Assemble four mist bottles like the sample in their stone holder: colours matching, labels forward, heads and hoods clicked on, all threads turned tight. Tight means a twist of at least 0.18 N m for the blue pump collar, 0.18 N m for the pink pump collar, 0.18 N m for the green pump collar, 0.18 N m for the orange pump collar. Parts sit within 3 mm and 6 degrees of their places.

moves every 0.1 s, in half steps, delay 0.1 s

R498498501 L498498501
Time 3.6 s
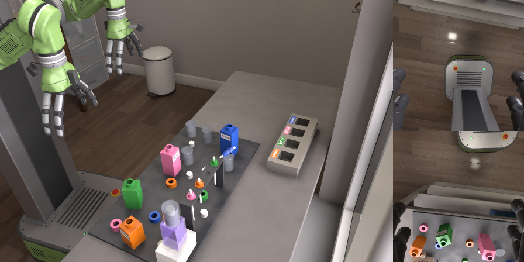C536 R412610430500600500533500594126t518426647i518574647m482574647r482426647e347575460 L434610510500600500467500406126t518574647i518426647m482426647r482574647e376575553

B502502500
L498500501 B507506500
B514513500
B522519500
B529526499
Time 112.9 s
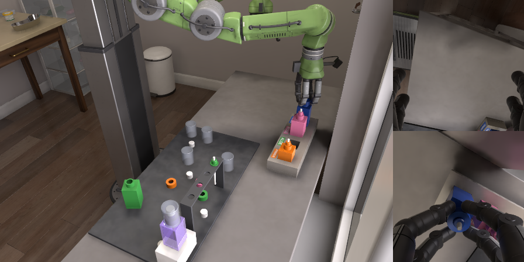C536 R580638477500600500502500400006t518489647i518511647m482512647r482489647e504573491 L557621575497599483598500483126t518574647i518426647m482426647r482574647e486582594

R498500501500568500500i500488495
R498498501500608500500i500490496m500491496
R497498499500624500500
R497496499499626498500t500507497i500491496r500510496
R497498499499624498500
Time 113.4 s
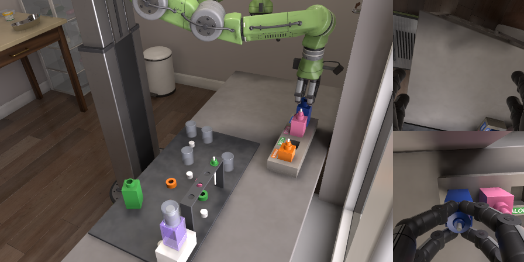C536 R581638477500600500441500419000t519492646i518508646m482510645r482492645e504574491 L557622575497599483598500483126t518574647i518426647m482426647r482574647e486582594

R496498500500624500500
R497498499500626500500
R498498501500626500500t499506498r500509497
R498498501500626500500t499505498i500492497m500492497r500508497
R497498499500624500500m500493498
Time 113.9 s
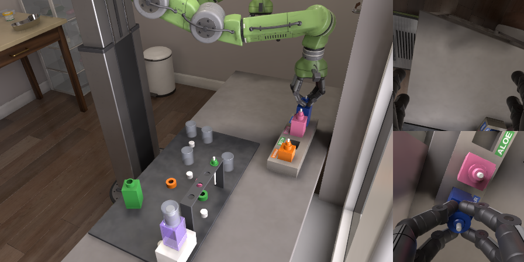C536 R581638477500600500402500517000t519493646i518508646m482510645r482492646e504575491 L557621575497599483598500483126t518574647i518426647m482426647r482574647e486582594

R497498499499624498500t500504498i500494497m500494498r500506497
R496498500499626498500t500503499i500495498m500496499r500505498
R496498502500626500500t500502499i500496499r500504499
R498498501500624500500i500497499m500497499r500504499
R498498501500624500500i500497499m500498499r500503499
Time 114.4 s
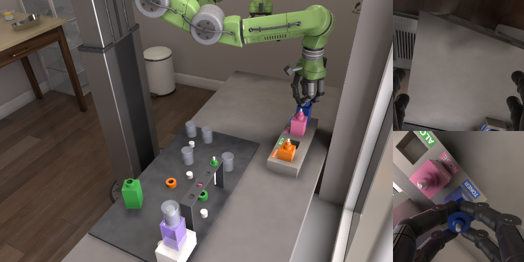C536 R580638477500600500472500596001t519492646i518509646m482511646r482492646e504577491 L557621575497599483598500483126t518574647i518426647m482426647r482574647e486582594

R497498499500626500500t499502499i500498499
R497498499499626498500t499501500m500499500r500502499
R497498499499624498500
R496500500500624500500t500502499m500497499
R497498499502626499500t500502499i500499499m500498499
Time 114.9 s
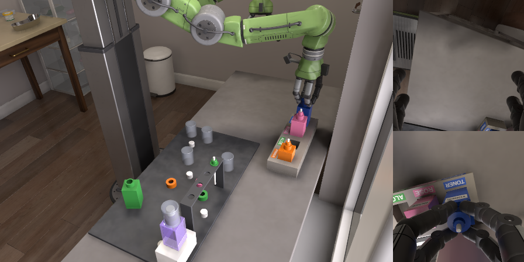C536 R580638477500600499574500567002t518491647i518509646m482512646r482491646e504577491 L557622575497599483598500483126t518574647i518426647m482426647r482574647e486582594

R497498499499626498500t500501499i500499500m500499499r500501499
R498498501499626498500i500499500
R498498501499624498500t500500501i500499500m500500501r500501500
R497498499500602500500t500499500i500501500m500501500r500499500
R497498499500554500500t500498500i500502500m500502500r500498500
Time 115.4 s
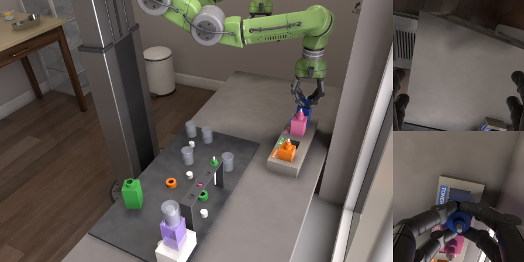C536 R581639477500600500593500463002t519491647i518510646m482512646r482491646e504577491 L557621575497599483598500483126t518574647i518426647m482426647r482574647e486582594

R497498499500494500500t500497500i500503500m500503500r500497500
R496498500500434500500t500497500i500504500m500503500r500497500
R496498500500394500500t500492500i500509500m500507500r500492500
R496498502500378500500m500505500r500492500
R498498501500374500500i500504500m500502500r500495500
